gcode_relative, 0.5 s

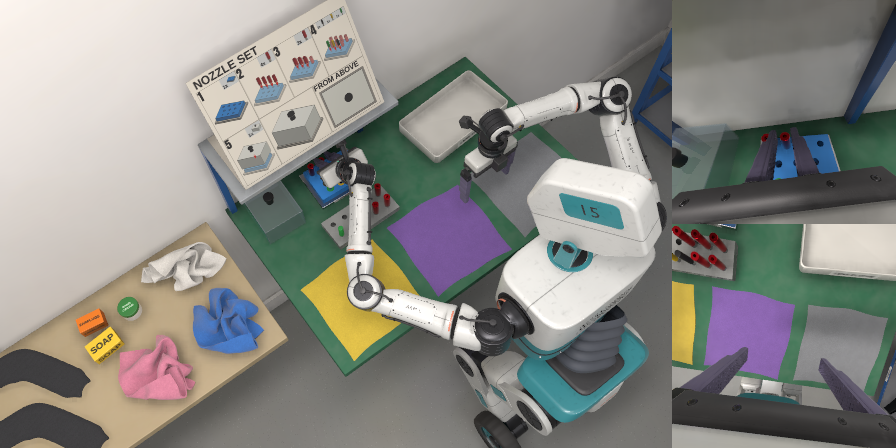R 371 -24 175, 0 0 -100, 0 -100 0, 128. L 748 243 98, 77 0 -64, 0 -100 0, 25. Base. Camera -244 720 1763, 42 -20 -88, -58 -81 -9

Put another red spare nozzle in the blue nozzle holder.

T2 G91 G1 X-23.5 Y0.8 Z0.9
